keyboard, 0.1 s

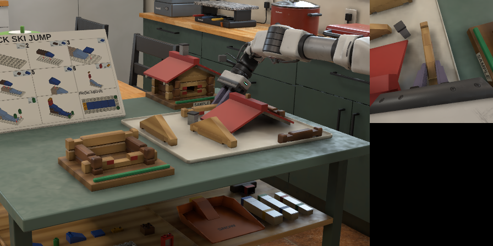R 116 512 1942, -57 76 -32, -50 -1 87, 21. Base. Camera 545, 1 28 96, 100 -2 0

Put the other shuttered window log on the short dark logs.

> a4 r13 s5 x21
